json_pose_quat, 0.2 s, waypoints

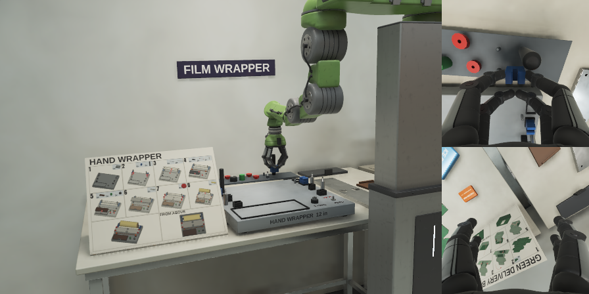R 497 -492 313, 0 0 -100, 56 83 0, 126, tips 18 -74 147, 18 74 147, -18 74 147, -18 -74 147. L 560 140 104, 0 0 -100, -1 -100 0, 29, tips 18 22 147, 18 -23 146, -18 -8 142, -18 8 142. Base. Camera -948 864 462, 94 -29 -15, -30 -95 -4
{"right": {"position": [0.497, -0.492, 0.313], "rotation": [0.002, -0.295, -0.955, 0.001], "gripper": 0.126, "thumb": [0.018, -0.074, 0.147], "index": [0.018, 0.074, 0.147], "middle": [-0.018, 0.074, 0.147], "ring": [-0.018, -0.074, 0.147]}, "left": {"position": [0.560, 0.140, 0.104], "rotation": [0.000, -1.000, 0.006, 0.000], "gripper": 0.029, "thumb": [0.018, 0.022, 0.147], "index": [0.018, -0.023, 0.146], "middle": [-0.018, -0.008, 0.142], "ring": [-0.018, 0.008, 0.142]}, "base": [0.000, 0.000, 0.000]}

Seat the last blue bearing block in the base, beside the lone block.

{"right": {"position": [0.497, -0.491, 0.314], "rotation": [0.003, -0.294, -0.956, 0.001]}, "left": {"position": [0.560, 0.140, 0.114], "rotation": [0.001, -1.000, 0.006, 0.001], "gripper": 0.015, "thumb": [0.018, 0.018, 0.146], "index": [0.018, -0.018, 0.146], "middle": [-0.018, -0.018, 0.145], "ring": [-0.018, 0.019, 0.146]}}
